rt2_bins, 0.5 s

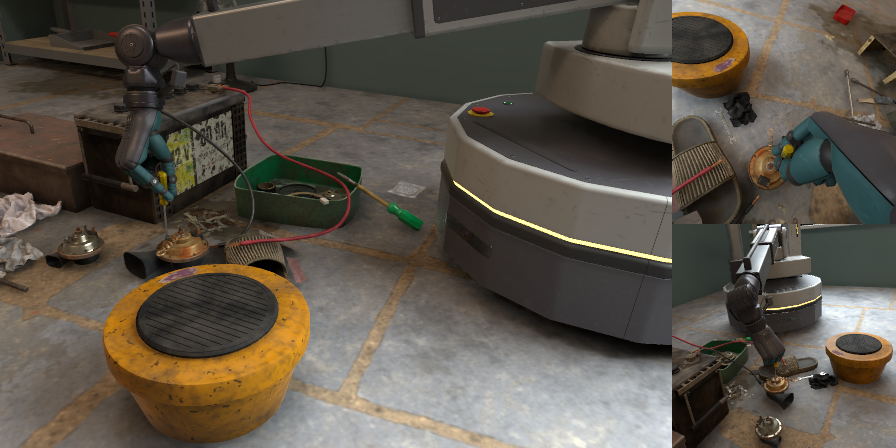R 760 -208 148, -48 5 -88, 79 46 -41, 0, tips 17 48 121, 27 60 122, 5 35 115, -8 29 68, -17 31 61. Camera 793 685 517, -31 -84 -45, -94 34 3

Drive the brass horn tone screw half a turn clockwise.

0 127 127 128 128 128 128 255 128 128 128 128 128 128 128 128 128 128 128 128 128 128 128
